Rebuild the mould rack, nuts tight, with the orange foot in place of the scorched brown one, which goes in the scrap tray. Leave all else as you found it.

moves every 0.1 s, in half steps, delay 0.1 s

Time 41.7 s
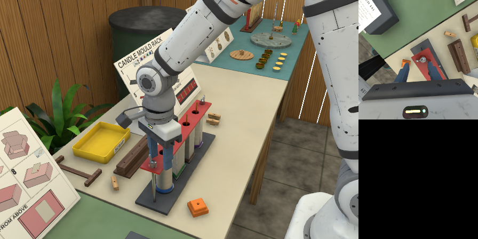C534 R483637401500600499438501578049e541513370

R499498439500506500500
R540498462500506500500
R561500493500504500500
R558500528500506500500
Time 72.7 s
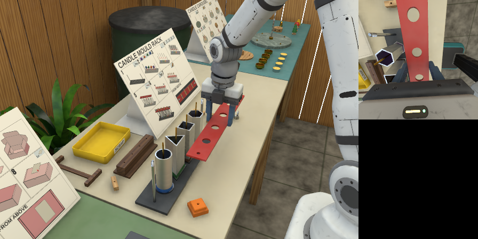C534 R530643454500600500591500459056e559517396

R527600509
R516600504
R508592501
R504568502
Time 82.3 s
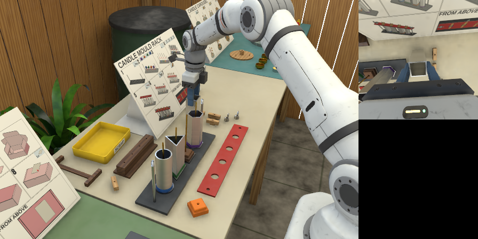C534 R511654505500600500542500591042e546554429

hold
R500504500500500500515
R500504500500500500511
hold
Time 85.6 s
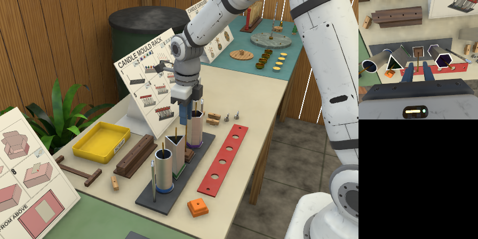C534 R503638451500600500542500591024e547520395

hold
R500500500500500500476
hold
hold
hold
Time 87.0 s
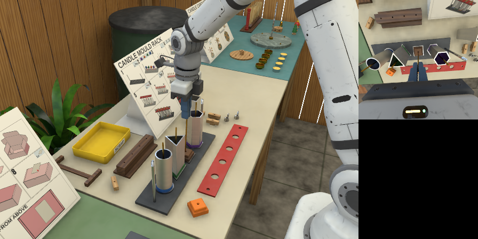C534 R503632451500600500542500591003e549518392

hold
hold
hold
R488488497
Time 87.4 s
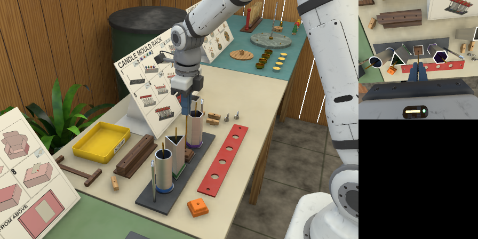C534 R503631451500600500542500591003e550518391

R475476492
R449478483
R426488476
R412494472
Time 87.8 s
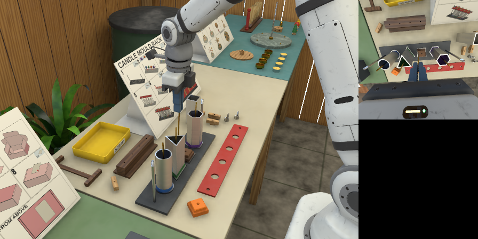C534 R493627447500600500542500591003e546518390

R410496471500500500500
R410496471
R410496471
R410496471
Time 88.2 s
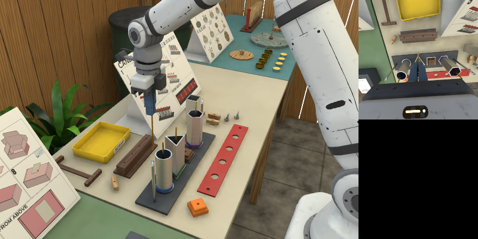C534 R473626441500600500542500591003e535523389

R415496471
R429496477
R449496483
R473498491
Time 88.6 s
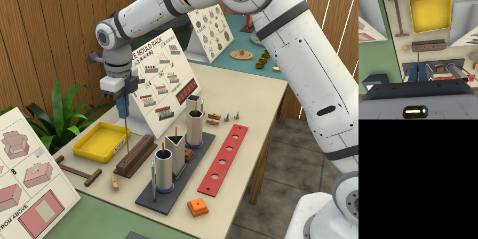C534 R457625436500600500542500591003e527528388

hold
R500500500
hold
R500502500
R500520500
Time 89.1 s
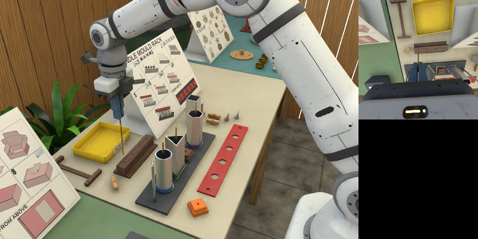C534 R456625436500600500542500591003e526529388

R500538500
R500538500
R500526500
R500514500
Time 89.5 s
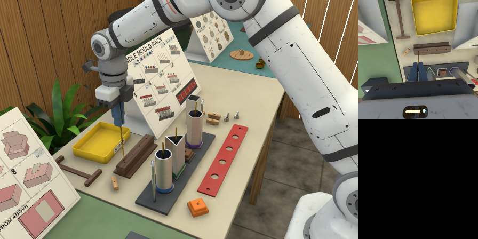C534 R456632436500600500542500591003e524531389

R500510500
R500506500
hold
hold
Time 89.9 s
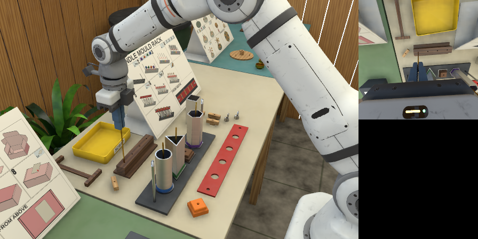C534 R456634436500600500542500591003e524531390

R500512500
R500526500
R500534500
R500530500
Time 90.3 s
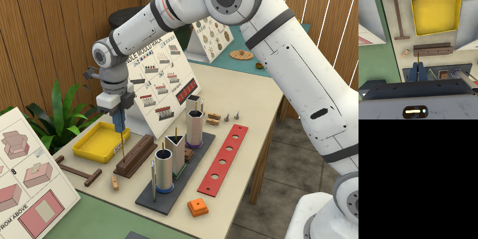C534 R456638436500600500542500591003e523533390

R501516498
hold
hold
R500502500
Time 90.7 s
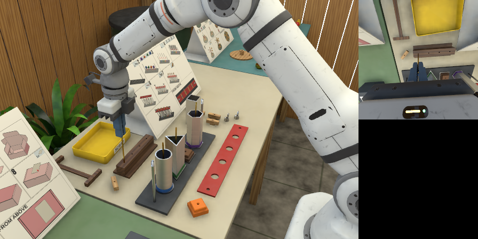C534 R456640436500600500542500591003e522534391

R500502500500500500517
hold
hold
hold
hold
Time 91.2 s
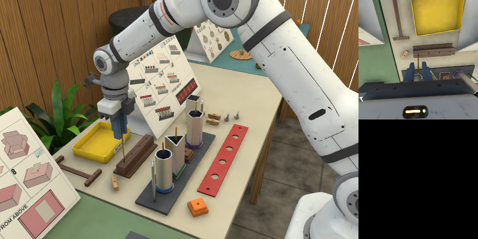C534 R456641436500600500542500591020e522534391

hold
R507468505499500497500
R516440513497500492534
R538438529492500484500
R559458546487500473500
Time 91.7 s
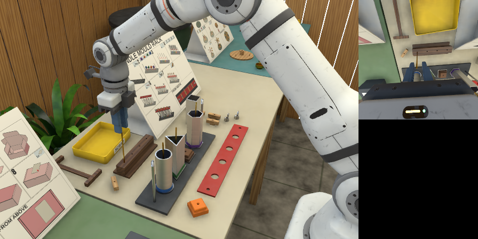C534 R459632438504600498542500591020e525532391

R574486561486500466500
R584510568483500463500
R583536567483500463500
R573560559486500466500
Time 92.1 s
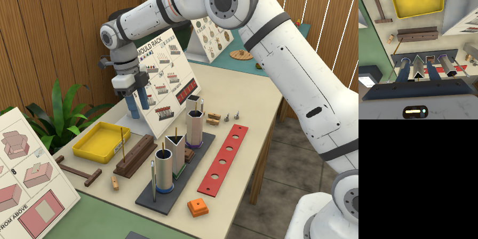C534 R475630451528595487542500591053e523542403

R552582541490500476500
R534596523494500484500
R527594507
R529580493
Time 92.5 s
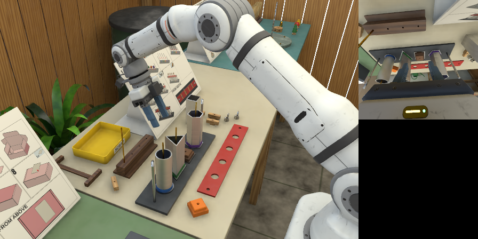C534 R486649458543588480542500591054e520556412

R553554477
R572532467
R564522470
R543520479
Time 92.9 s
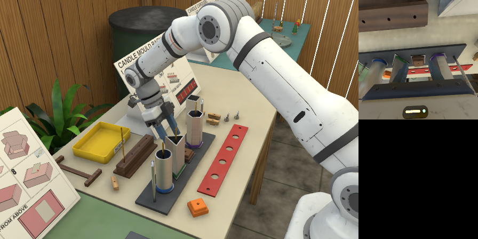C534 R498660453543588480542500591054e524550412

R519514491
R506504496
hold
R500500500
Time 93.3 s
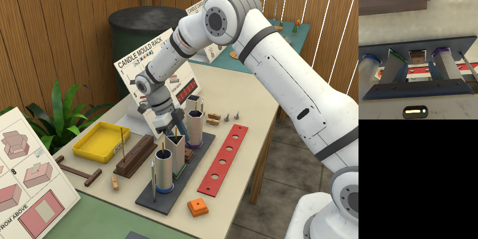C534 R502662451542588481542500591054e525549412

R500502500
R502516501
R502530501
R500534500
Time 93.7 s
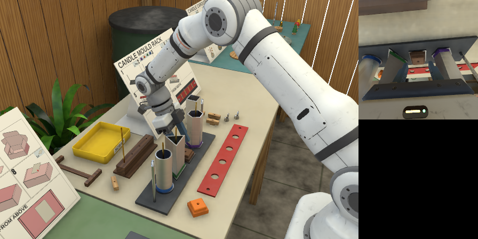C534 R502665451543588480542500591054e524551413

R500528500
R501518498
R500510500
hold
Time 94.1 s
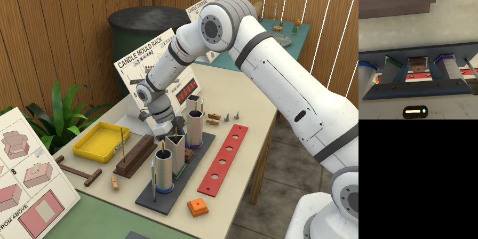C534 R502670451543588480542500591054e523554414

R500500500
R500498500500500500460
R500500500500500500460
R500500500500500500460
R500500500500500500460
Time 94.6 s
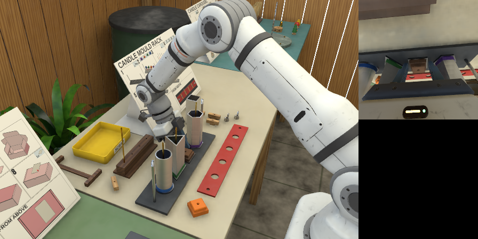C534 R502670451543588480542500591047e523554414

R500500500500500500460
R500500500500500500490
R500500500500500500490
R500500500500500500490
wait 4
R500486500
R500474500
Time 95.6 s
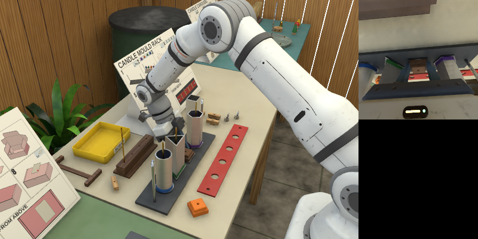C534 R502670451543588480542500591043e523554414

R503470499
R503476499
R500484500
hold
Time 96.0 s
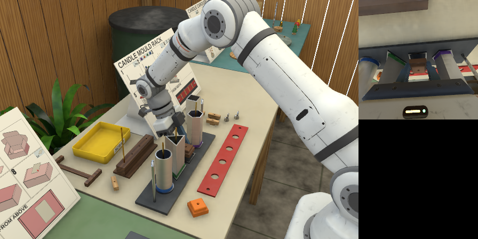C534 R502664451543588480542500591043e524550412

hold
hold
R478492510
R452484521
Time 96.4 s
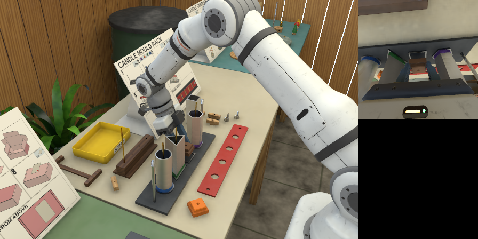C534 R500663452542588480542500591043e524551412

R429482529500496500500
R417482533501490503500
R412486528500470511500
R414492520498450514500
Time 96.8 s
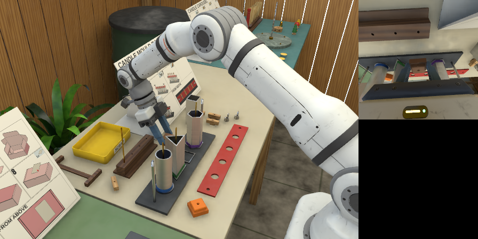C534 R483660459542590485531502595043e517560412

R418496516500440515500
R421500513501438513500
R424498512502436512500
R424498512503434508500
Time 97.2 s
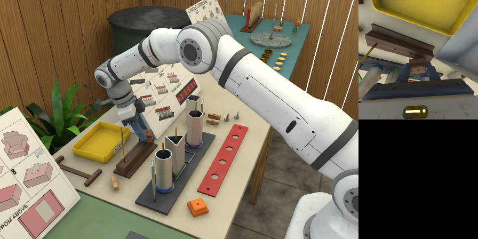C534 R466659462536593503485502599043e510564407

R424498510505434504500
R424498510506436502500
R424496512507436499500
R424496512509436495500
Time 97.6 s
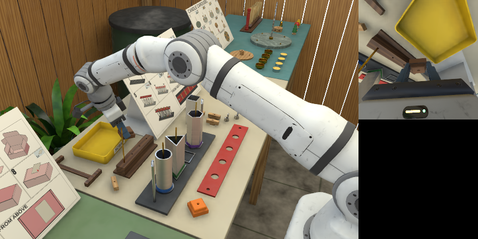C534 R449658464528593523440499580043e504569403

R424498512509436493500
R428500511510440491500
R443508507510454491500
R461516505508470492500
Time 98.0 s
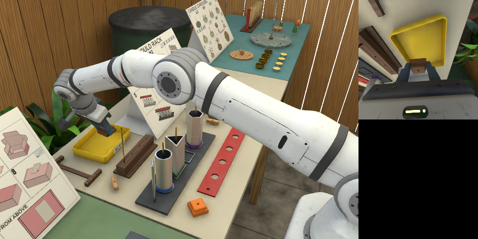C534 R434659466521589540412499548043e499578398

R481514503503484497500
hold
hold
hold
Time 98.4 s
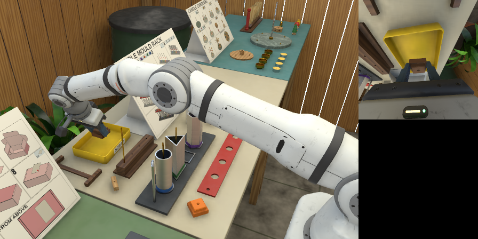C534 R432660467519588543409500541043e498580398

R500530500
R500560500
R500564500
R500544500
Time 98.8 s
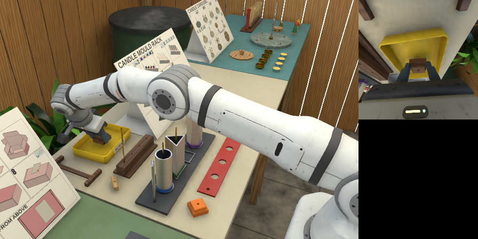C534 R432670467520588542409500542043e497587399

R501522498
hold
hold
R503508499498500499514
R503508499498500499509
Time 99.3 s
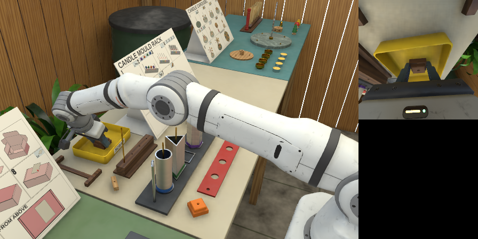C534 R432672467519588543409499542043e496588399

hold
hold
hold
R500498500
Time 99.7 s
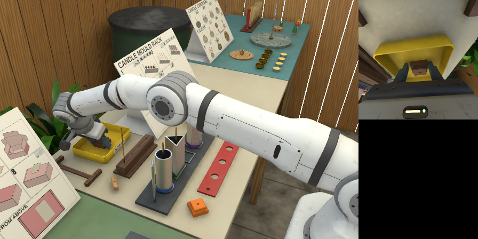C534 R432673467519588543409500541052e496589399

hold
hold
hold
hold
R500500500
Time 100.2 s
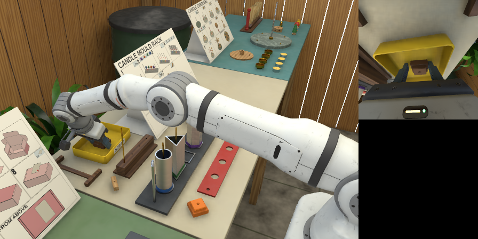C534 R432673467519588542409500542052e496589399

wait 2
R500466500
R503430499500500500508
R508402492500502500500
R514394486500504500500
